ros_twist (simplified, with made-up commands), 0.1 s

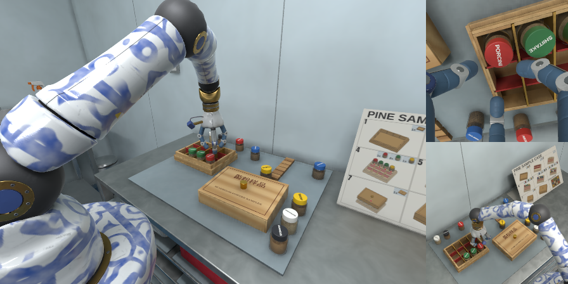R 609 138 955, 4 -1 -100, 71 70 2, 48, tips 0 -32 147, 28 16 147, -28 16 147. Base. Camera 69 -336 1282, 69 61 -39, 65 -76 -5

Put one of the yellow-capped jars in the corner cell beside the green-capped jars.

twist: {linear: {x: 0.032, y: -0.234, z: 0.000}, angular: {x: -0.03, y: 0.03, z: -0.08}}
gripper: {position: 0.049}
thumb: {thumb_x: 0.000, thumb_y: 0.000, thumb_z: 0.000}
index: {index_x: 0.000, index_y: 0.000, index_z: 0.000}
middle: {middle_x: 0.000, middle_y: 0.000, middle_z: 0.000}
cmd_vel: {linear: {x: 0.000, y: 0.000}, angular: {z: 0.00}}
